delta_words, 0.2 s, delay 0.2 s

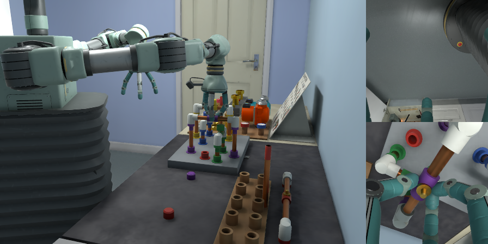R 107 270 1116, -2 100 -4, 30 5 95, 14, tips 0 -20 145, 5 12 141, -5 11 141. L -187 225 1374, 0 100 0, 15 0 -99, 142, tips 0 82 147, 71 -41 147, -71 -41 147. Base. Camera 441, 0 25 97, 100 0 0

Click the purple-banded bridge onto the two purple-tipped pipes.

R up 3 away 1 tipaway 0 close 14t500513493i494493495m506492494 L left 1 up 1 tipaway 0 B500500500
